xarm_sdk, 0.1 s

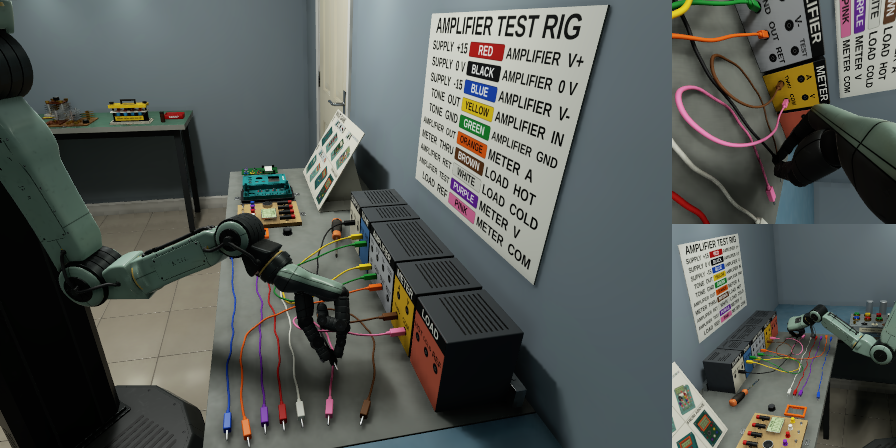R 667 150 55, 47 -41 -78, 75 66 10, 0, tips 17 43 149, 22 68 151, 8 54 76, -13 52 68. Base. Camera 944 -334 576, -44 78 -44, 87 49 1
arm.set_servo_cartesian([667.3, 149.8, 55.0, 172.6, 37.7, 126.9])
arm.set_gripper_position(0)
arm.move_thumb(16.5, 43.0, 149.1)
arm.move_index(22.2, 68.1, 150.7)
arm.move_middle(8.4, 54.4, 75.8)
arm.move_ring(-13.4, 52.0, 67.6)
base.move(0.0, 0.0, 0.0)

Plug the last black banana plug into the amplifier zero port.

arm.set_servo_cartesian([667.2, 150.0, 55.4, 172.6, 37.7, 126.9])
arm.move_thumb(20.3, 55.8, 145.4)
arm.move_index(23.7, 56.9, 147.3)
arm.move_middle(8.4, 53.9, 76.0)
arm.move_ring(-13.4, 52.1, 67.6)
base.move(0.2, 0.0, 0.0)
